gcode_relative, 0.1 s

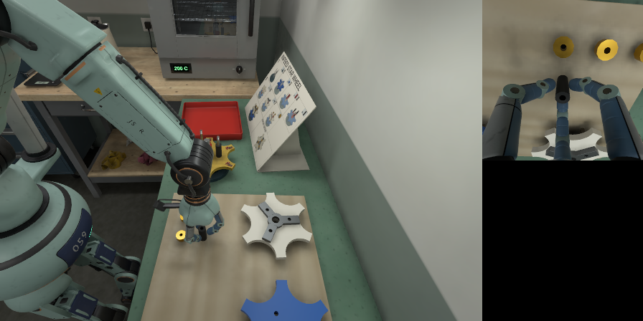R 453 -15 47, -1 0 -100, 45 89 -1, 23, tips 0 -20 146, 17 10 146, -16 9 146. Base. Camera 539 -347 631, 2 72 -70, 100 0 3

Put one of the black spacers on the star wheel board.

G91 G1 X0.0 Y0.0 Z0.0 A0.0 B0.0 C0.0 S34.1
